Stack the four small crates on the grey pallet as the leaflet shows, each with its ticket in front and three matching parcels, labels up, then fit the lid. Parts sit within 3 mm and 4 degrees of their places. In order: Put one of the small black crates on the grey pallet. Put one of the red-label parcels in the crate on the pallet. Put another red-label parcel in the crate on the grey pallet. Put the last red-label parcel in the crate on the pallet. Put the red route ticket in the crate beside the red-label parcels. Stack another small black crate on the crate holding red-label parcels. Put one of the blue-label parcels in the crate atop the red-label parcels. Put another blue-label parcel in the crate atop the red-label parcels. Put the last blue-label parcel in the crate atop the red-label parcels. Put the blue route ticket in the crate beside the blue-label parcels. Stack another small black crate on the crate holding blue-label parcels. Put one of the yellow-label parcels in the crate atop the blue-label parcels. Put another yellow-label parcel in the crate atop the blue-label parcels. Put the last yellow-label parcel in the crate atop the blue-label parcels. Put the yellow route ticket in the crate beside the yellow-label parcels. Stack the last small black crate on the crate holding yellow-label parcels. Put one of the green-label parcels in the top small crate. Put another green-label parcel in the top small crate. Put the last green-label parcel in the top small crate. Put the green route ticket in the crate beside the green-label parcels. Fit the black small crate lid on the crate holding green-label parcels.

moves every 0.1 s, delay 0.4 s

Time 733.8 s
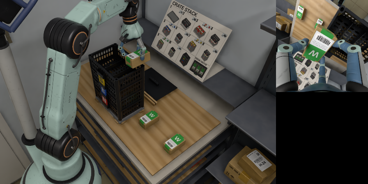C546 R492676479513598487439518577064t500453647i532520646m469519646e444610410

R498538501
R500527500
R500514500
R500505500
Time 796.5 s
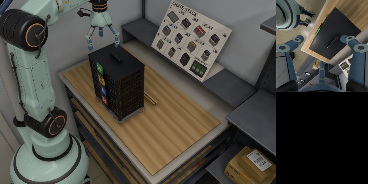C546 R459664484498600497574504567109t500437647i554531646m446531646e415604411

hold
hold
hold
hold
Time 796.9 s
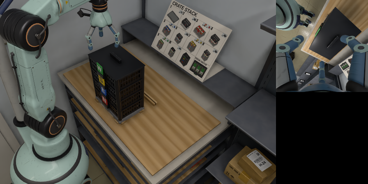C546 R459664484497600497574504567109t500437647i554531646m446531646e415604411

hold
hold
hold
hold
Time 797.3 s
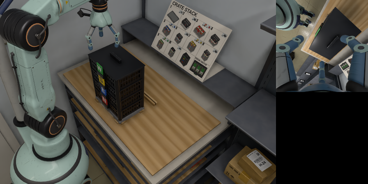C546 R459664484497600497574504567109t500437647i554531646m446531646e415604411

hold
hold
hold
hold
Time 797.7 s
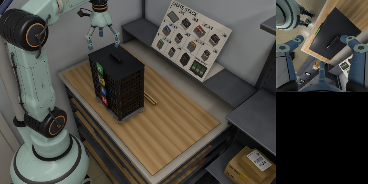C546 R459664484497600497574504567109t500437647i554531646m446531646e415604411

done
